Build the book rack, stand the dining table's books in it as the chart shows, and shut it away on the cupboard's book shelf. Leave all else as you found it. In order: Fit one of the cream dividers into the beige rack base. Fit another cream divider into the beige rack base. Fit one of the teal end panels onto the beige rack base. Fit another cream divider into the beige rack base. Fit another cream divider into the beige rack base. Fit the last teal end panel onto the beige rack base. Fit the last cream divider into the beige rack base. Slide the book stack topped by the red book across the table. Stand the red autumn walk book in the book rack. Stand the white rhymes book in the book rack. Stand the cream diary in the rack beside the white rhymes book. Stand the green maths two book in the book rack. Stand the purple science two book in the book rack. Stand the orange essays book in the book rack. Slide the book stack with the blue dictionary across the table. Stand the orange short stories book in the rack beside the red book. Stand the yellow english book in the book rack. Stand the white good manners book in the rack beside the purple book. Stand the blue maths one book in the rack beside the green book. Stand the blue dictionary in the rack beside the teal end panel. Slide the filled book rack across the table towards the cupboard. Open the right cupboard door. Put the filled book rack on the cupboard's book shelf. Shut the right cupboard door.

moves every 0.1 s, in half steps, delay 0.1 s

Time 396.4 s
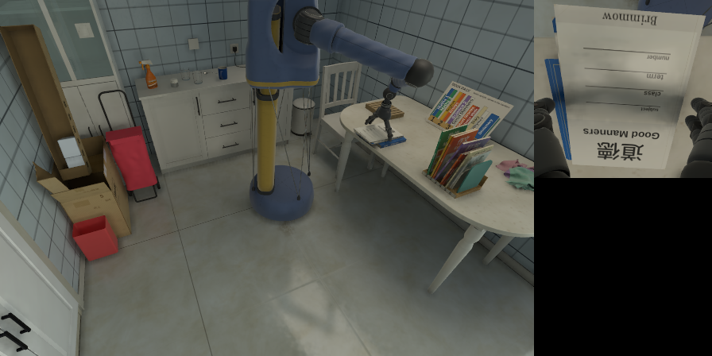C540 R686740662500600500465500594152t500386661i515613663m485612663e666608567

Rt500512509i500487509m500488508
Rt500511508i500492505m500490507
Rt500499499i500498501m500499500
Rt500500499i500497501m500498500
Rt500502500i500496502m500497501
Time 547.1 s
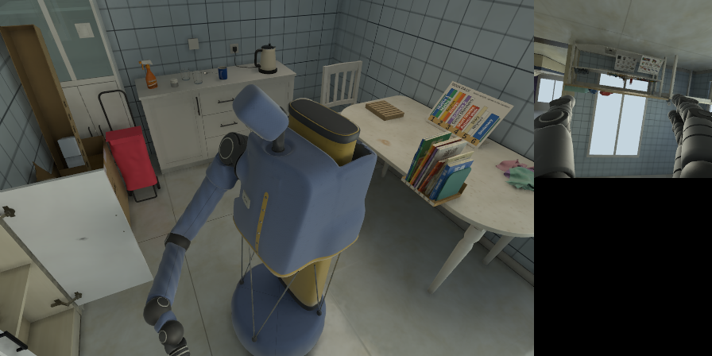C540 R458759292552524418583509555152t500408677i515591678m485591678e395777463

Re550528494
hold
hold
hold
hold
B498499502
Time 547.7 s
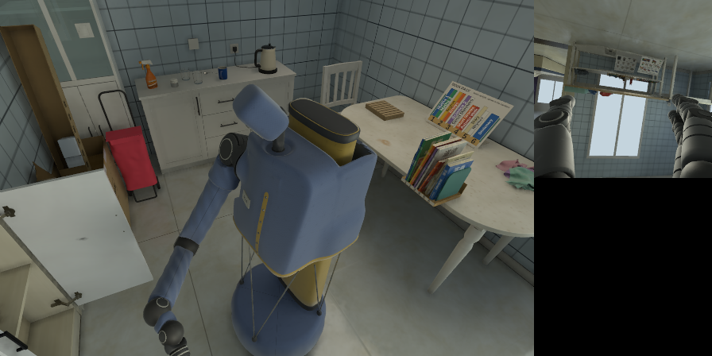C540 R458759292552525418583509555152t500408677i515591678m485591678e405783461

B494498508
B489496516
R503496502500500500500 B484495523
B479493530
B474491538
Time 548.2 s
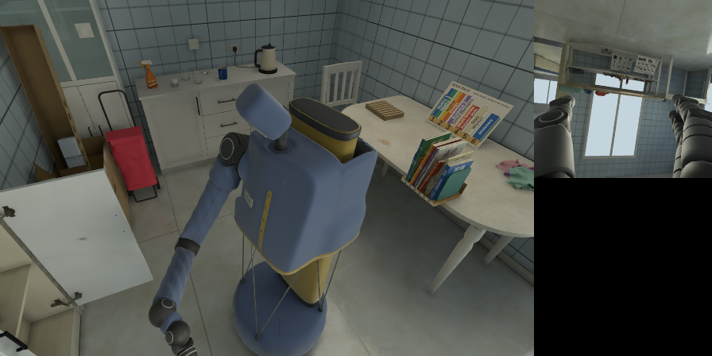C540 R465759293554525420581509558152t500408677i515591678m485591678e407783460

B469488545
B464486552
B459485558
B456484563
B453482568
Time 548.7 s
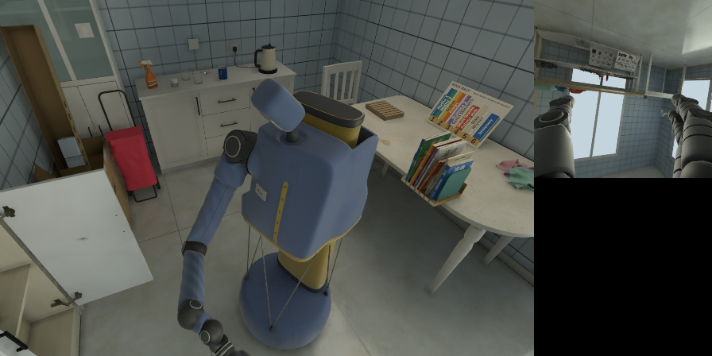C540 R500759301566525429571509570152t500408677i515591678m485591678e417783456

B450480573
B447479577
B445478580
B443477583
B442477585
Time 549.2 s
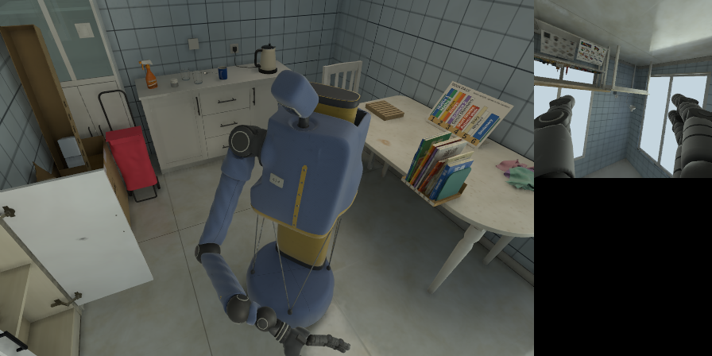C540 R560759328584525451548509587152t500408677i515591678m485591678e434783453

B441476587
B441476587
B440476587
B441476586
B442476585
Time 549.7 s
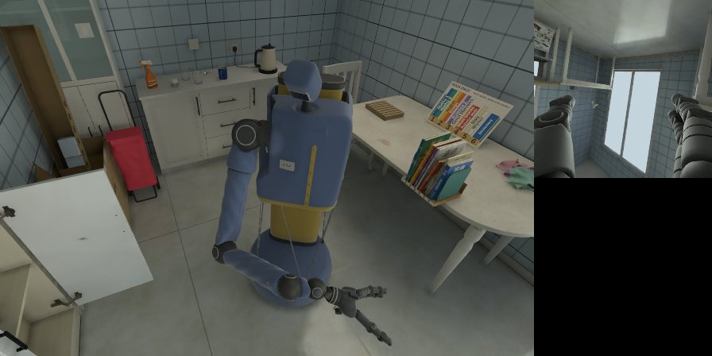C540 R612759376595525480519509598152t500408677i515591678m485591678e454783455

B444477582
B445478580
B447479576
B450481572
B453482568
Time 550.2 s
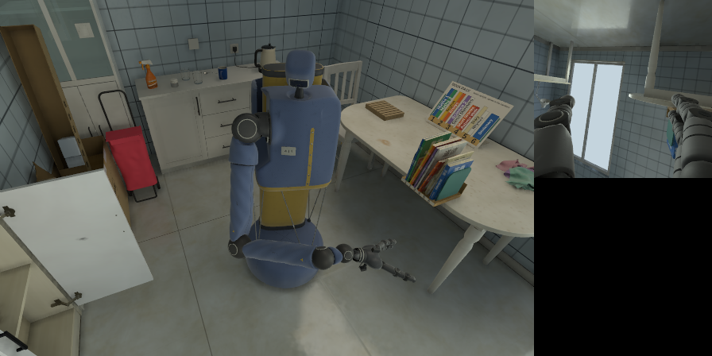C540 R646759434596525508489509599152t500408677i515591678m485591678e471783463

B457483563
B461485556
B465487550
B470489544
B474491537
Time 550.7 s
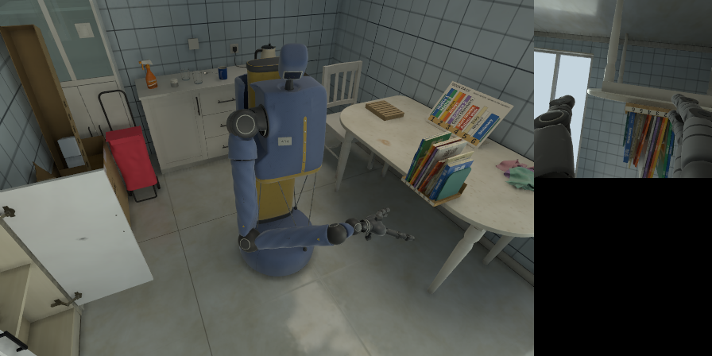C540 R659759481592525529468509594152t500408677i515591678m485591678e482783472

B479493530
B484495522
B490496514
R502500501 B496498507
hold
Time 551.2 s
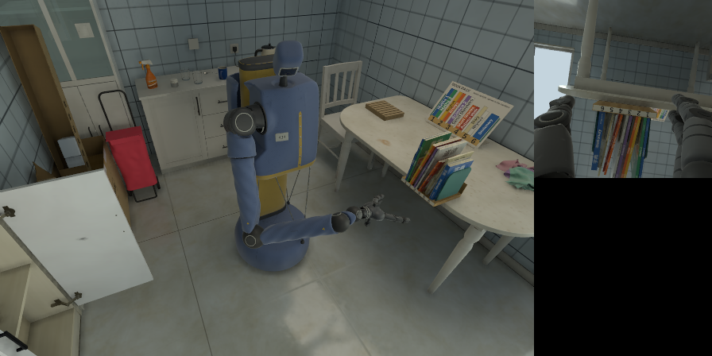C540 R661759504589525538459509591152t500408677i515591678m485591678e486783477

hold
hold
hold
R540498523505500491500
R583498544510500483500
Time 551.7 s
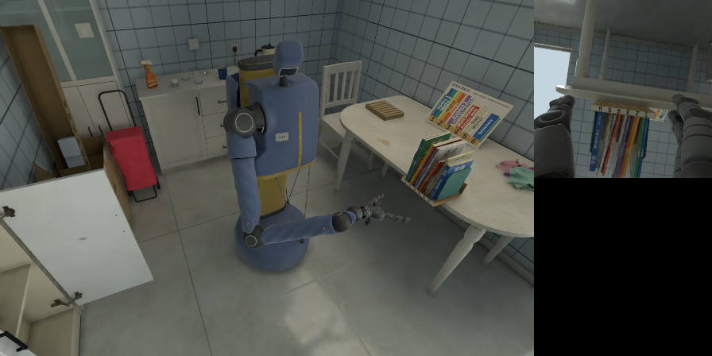C540 R661759505589525539458509590152t500408677i515591678m485591678e486783477

R606500557513498477500
R602498555511500476500
R599498553511500476500e575516574
R593496550512500479500e575510570
R580498541508502486500
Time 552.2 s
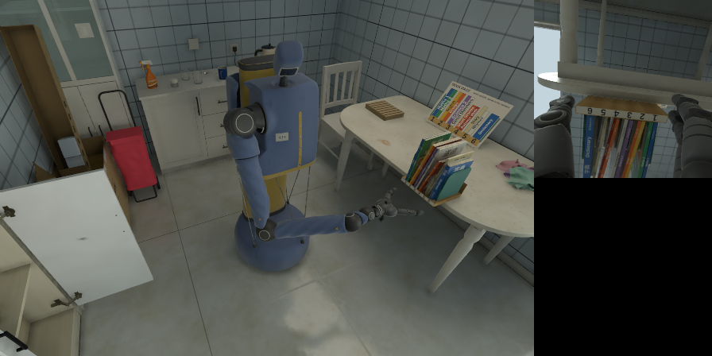C540 R685758517591504542458507591152t500408677i515591678m485591678e504787493

R566498533503502490500
R559496526
R557494525502502497500
R552490525502502497500
R545488523502500497500e537484500
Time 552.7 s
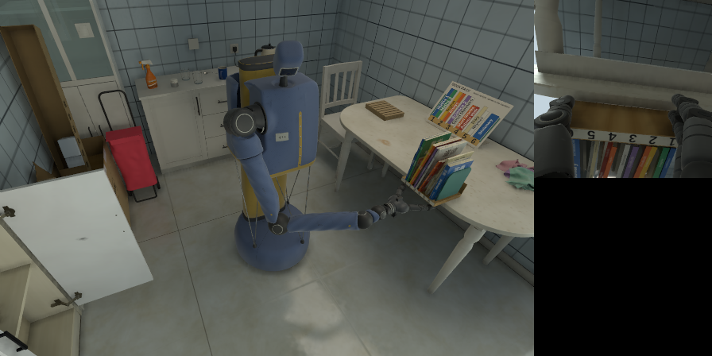C540 R703757526591495541459507591152t500408677i515591678m485591678e519785501

R526474515e521480475
R507466504501500498500e508486474
R490472497502500497500e493498487
R481478494503500495500
R467478489505500496500t500500499
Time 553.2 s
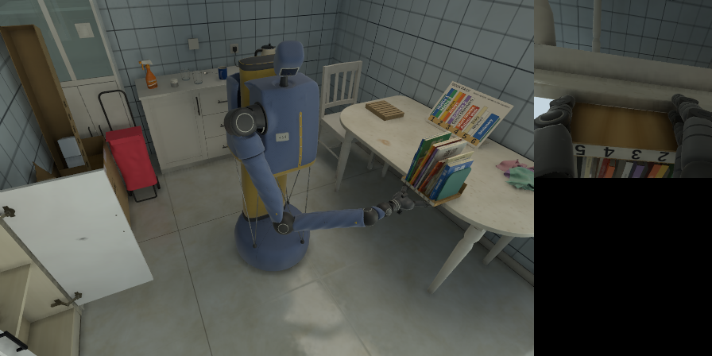C540 R709754528591492541459508591152t500408677i515591678m485591678e524783499

R459478484
R455478482505500496500
R457478483t500498499
R460478482
R463478484504498497500t500497499
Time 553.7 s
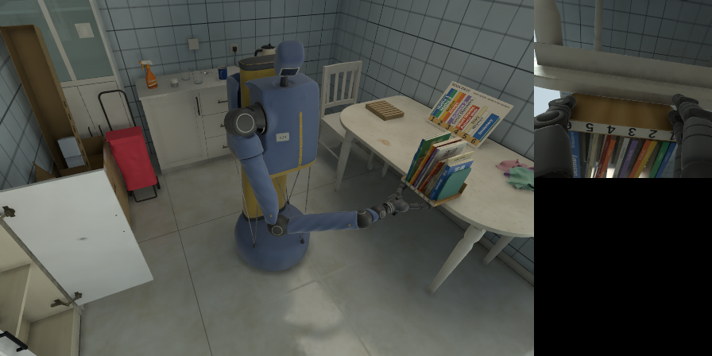C540 R700754525591490541460508591152t500410677i515591678m485590678e515786498

R472480489
R482480495
Rm500501500
hold
Rt500497499
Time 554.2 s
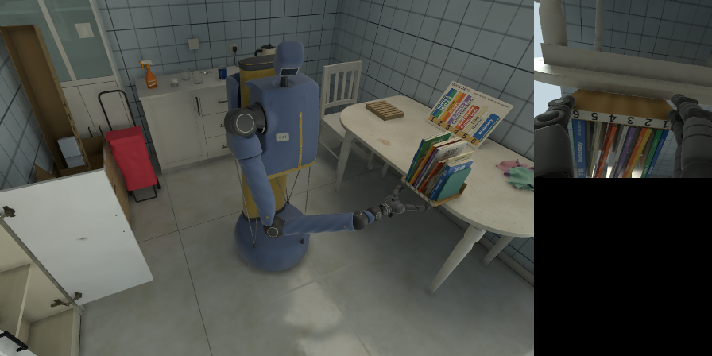C540 R695754523591490541460508591152t500408677i515591678m485590678e511786496

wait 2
R502486501505500496500
R509494505
R516500509506498494500
R525506512
R532508516505500496500
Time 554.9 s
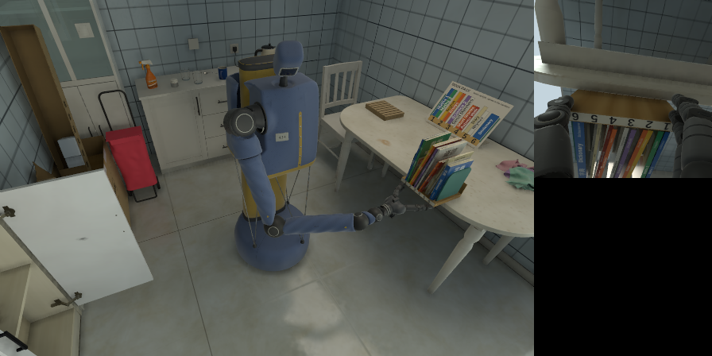C540 R697754523590486541459507591152t500406676i515591678m485592678e512786497

R534508517503502495500t500501500
R534506517503502495500
R534502517502500497500t500502500m500499500
R532502513502500497500t500501500
R529498514
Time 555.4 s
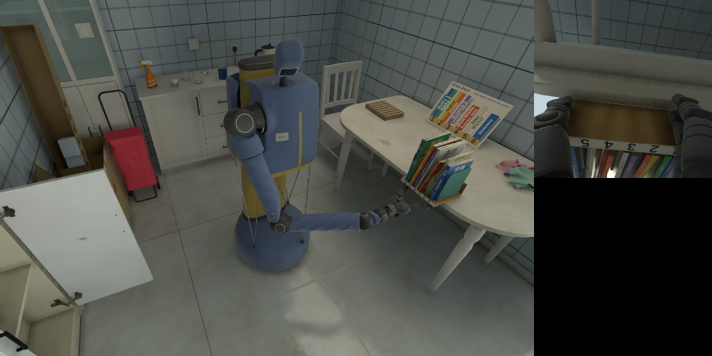C540 R706755527589481541460507591152t500408676i515591678m485591678e520785502

R519498511t500500501
R510498506e508494493
R503498504500500500500e501494489
hold
hold
